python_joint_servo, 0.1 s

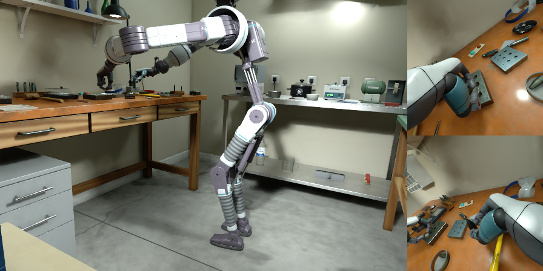R joints 123 35 -133 90 68 9 100, 828 -19 1014, -8 82 -57, 100 8 -2, 3, tips 22 43 152, 24 76 154, 9 55 79. L joints 89 59 -77 100 51 -56 46, 794 313 957, 5 -1 -100, -100 7 -5, 4, tips 24 -40 133, 27 -73 136, 9 -56 79. Torso joints 499. Base. Camera -544 1629 1069, 43 -88 -21, -90 -44 4
right.servo_j([2.146, 0.614, -2.318, 1.570, 1.181, 0.150, 1.749])
right.gripper.move(0.003)
right.move_thumb(0.022, 0.043, 0.152)
right.move_index(0.024, 0.076, 0.154)
right.move_middle(0.009, 0.055, 0.079)
left.servo_j([1.549, 1.026, -1.350, 1.749, 0.885, -0.971, 0.804])
left.gripper.move(0.004)
left.move_thumb(0.024, -0.040, 0.133)
left.move_index(0.027, -0.073, 0.136)
left.move_middle(0.009, -0.056, 0.079)
torso.move(0.499)
base.move(0.000, 0.000, 0.000)

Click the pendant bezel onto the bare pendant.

right.servo_j([2.189, 0.616, -2.363, 1.584, 1.170, 0.175, 1.785])
right.gripper.move(0.000)
right.move_thumb(0.027, 0.073, 0.140)
right.move_index(0.030, 0.045, 0.141)
left.servo_j([1.588, 1.024, -1.358, 1.766, 0.908, -1.003, 0.809])
left.gripper.move(0.000)
left.move_thumb(0.025, -0.043, 0.132)
left.move_index(0.028, -0.069, 0.134)
